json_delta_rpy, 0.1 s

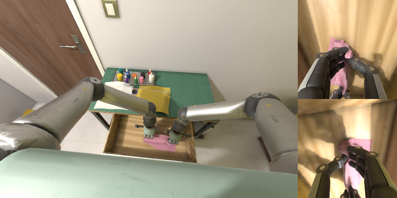R 352 -143 670, -4 0 -100, -100 6 4, 2, tips 0 -9 143, 23 9 145, 0 11 147, -23 10 146. L 372 22 670, -3 -1 -100, 99 -10 -3, 2, tips 0 8 143, 23 -9 145, 0 -11 146, -23 -10 145. Base. Head 5 56. Camera 126 6 1490, 55 5 -83, 9 -100 0

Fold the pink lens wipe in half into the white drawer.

{"right": {"position": {"x": -1.4, "y": 0.1, "z": 5.7}, "rotation": {"roll": 0.0, "pitch": -0.2, "yaw": 0.2}, "grip": 0.00, "index": {"index_x": 0.0, "index_y": -1.1, "index_z": 0.0}}, "left": {"position": {"x": -2.6, "y": 0.4, "z": 5.9}, "rotation": {"roll": 0.0, "pitch": -0.2, "yaw": 0.2}, "grip": 0.00, "index": {"index_x": 0.0, "index_y": 1.0, "index_z": 0.0}}}
